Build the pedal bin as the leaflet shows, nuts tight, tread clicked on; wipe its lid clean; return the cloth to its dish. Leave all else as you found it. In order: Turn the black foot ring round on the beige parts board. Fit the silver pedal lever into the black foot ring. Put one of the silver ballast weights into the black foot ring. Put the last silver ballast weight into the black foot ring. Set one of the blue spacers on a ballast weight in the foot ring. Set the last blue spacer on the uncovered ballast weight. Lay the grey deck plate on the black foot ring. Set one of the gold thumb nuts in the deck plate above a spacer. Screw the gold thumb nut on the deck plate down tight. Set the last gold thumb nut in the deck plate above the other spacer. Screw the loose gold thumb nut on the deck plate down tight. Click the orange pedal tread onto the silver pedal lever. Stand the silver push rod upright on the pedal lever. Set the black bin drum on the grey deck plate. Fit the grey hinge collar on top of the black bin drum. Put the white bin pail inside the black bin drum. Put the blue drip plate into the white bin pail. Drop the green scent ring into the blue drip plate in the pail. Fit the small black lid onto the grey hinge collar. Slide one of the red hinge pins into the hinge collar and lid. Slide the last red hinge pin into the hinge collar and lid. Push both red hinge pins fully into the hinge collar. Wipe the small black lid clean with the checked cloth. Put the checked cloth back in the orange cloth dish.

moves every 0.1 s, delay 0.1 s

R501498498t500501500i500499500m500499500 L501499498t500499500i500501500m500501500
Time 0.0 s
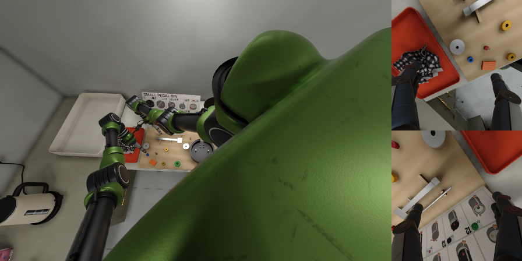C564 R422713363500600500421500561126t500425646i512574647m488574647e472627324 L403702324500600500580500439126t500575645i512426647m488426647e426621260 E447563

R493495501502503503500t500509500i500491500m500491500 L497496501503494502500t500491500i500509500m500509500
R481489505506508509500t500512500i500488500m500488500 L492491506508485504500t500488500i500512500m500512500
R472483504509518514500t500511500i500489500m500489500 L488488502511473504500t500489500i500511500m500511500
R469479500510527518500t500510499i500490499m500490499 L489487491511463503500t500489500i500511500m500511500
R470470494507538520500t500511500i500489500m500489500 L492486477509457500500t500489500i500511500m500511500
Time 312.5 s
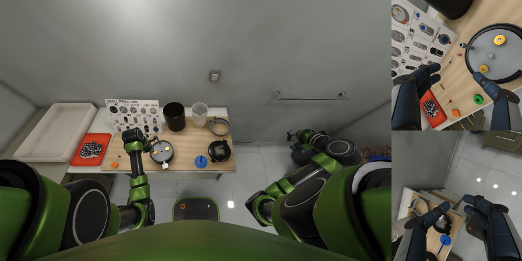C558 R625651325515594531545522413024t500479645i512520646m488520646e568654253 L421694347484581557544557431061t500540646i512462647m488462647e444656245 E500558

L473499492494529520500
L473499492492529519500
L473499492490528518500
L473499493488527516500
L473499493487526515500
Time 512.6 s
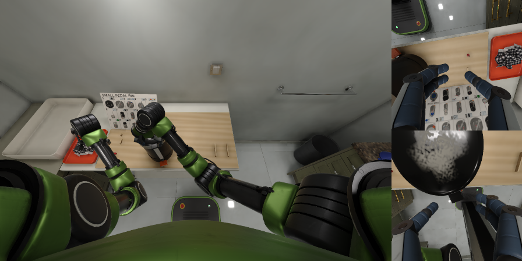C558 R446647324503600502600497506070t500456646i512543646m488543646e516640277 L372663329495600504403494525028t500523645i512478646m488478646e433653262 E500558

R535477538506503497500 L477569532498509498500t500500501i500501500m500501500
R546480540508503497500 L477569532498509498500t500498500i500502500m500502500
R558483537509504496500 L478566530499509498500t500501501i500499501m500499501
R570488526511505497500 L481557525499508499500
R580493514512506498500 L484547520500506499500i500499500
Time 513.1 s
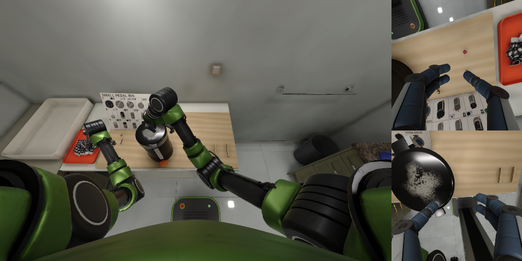C558 R461638338507599511600493502070t500456646i512543646m488543646e518638283 L362689341499600500407499537025t500522645i512479647m488479647e430652265 E500558

R588497505514506500500 L489534515500505500500
R593498500516506501500 L493524510500503500500
R596499498516507500500 L496514506500502500500
R596500498516507498500
R596500498515507496500
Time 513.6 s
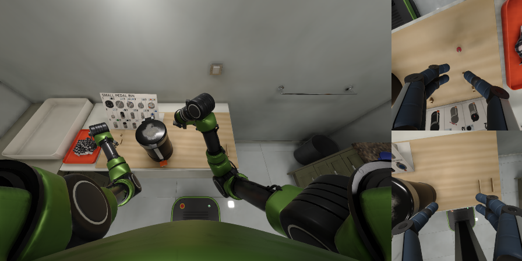C558 R495637341508595529600494492071t500456646i512543646m488543646e535647276 L358701346500600499409500542026t500522646i512479646m488479647e426650270 E500558

R596500498514507494500
R596500498513507493500
R596500498512506491500
R596501498511506491500
R596501498510506490500
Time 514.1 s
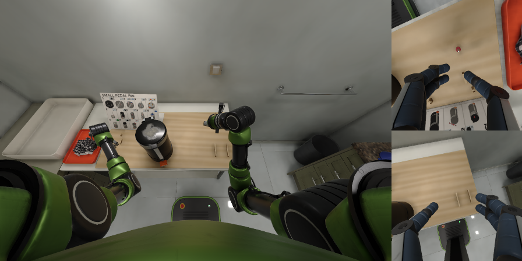C558 R532637342518588545598489483071t500456646i512543646m488543646e551654263 L358702347500600500409500542026t500522646i512479646m488479647e425650270 E500558

R596501499509506490500
R596500499508506490500
R596500499507506490500
R596500499506505490500
R596501499506505491500
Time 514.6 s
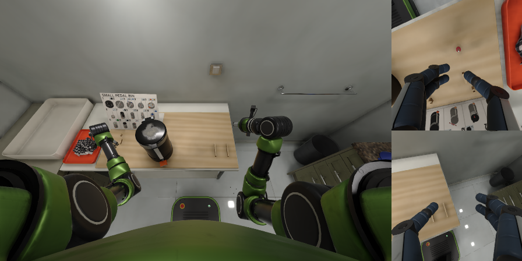C558 R569637342532579553594480474071t500456646i512543646m488543646e557655254 L358702347500600500409500542026t500522646i512479646m488479647e425650270 E500558

R596501500506504491500
R594501499506504492500
R590502497505504493500
R580506492504503494500
R569511484504503494500
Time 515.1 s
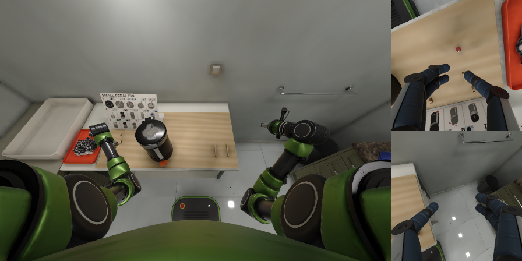C558 R605637342542571556590472467071t500456646i512543646m488543646e563655255 L357701347500600500409500542026t500522646i512479646m488479647e425650270 E500558

R554519474505503494500
R539525465506503495500
R524528461506503495500
R513528461506503496500
R506523467505503496500
